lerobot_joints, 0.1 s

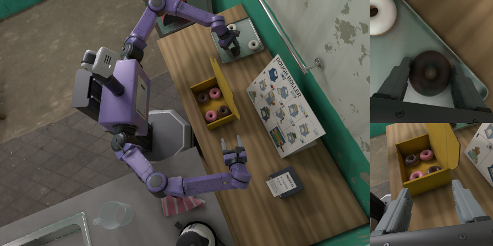R joints 111 49 66 61 132 110 -126, 574 -241 208, -15 87 -47, 99 17 0, 60. L joints 118 62 49 90 98 54 -33, 612 339 24, 40 -29 -87, -58 -81 0, 59. Torso joints 637. Base. Camera 588 -538 1410, -18 30 -94, 98 2 -18
{"right_j1.pos": 111.2, "right_j2.pos": 49.1, "right_j3.pos": 66.2, "right_j4.pos": 61.2, "right_j5.pos": 131.7, "right_j6.pos": 110.2, "right_j7.pos": -125.7, "right_grip.pos": 64, "left_j1.pos": 117.6, "left_j2.pos": 62.2, "left_j3.pos": 49.4, "left_j4.pos": 90.1, "left_j5.pos": 98.4, "left_j6.pos": 53.6, "left_j7.pos": -33.3, "left_grip.pos": 63, "t1.pos": 637.5, "forward.pos": 0.0, "left.pos": 0.0, "turn_left.pos": 0.0}

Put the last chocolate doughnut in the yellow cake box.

{"right_j1.pos": 111.2, "right_j2.pos": 49.1, "right_j3.pos": 66.2, "right_j4.pos": 61.2, "right_j5.pos": 131.7, "right_j6.pos": 110.2, "right_j7.pos": -125.8, "right_grip.pos": 64, "left_j1.pos": 117.6, "left_j2.pos": 62.2, "left_j3.pos": 49.4, "left_j4.pos": 90.1, "left_j5.pos": 98.4, "left_j6.pos": 53.6, "left_j7.pos": -33.2, "left_grip.pos": 59, "t1.pos": 637.4, "forward.pos": -0.2, "left.pos": 0.0, "turn_left.pos": 0.0}
